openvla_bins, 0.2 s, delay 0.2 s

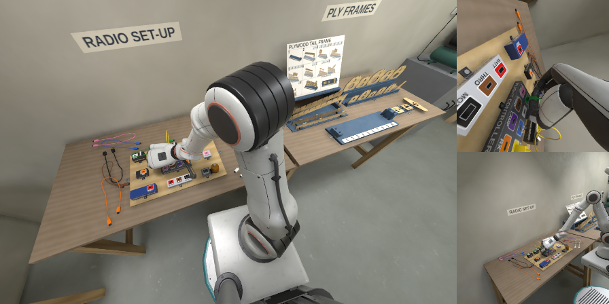R -339 44 796, -31 3 95, -93 20 -31, 0, tips 24 52 153, 26 81 156, 9 64 89, -14 62 79, -31 59 72. Base. Camera 714, 0 -59 -81

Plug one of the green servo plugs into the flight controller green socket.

128 128 128 122 130 132 0 128 128 128 128 128 128 128 128 128 128 128 128 128 128 128 128 128 128
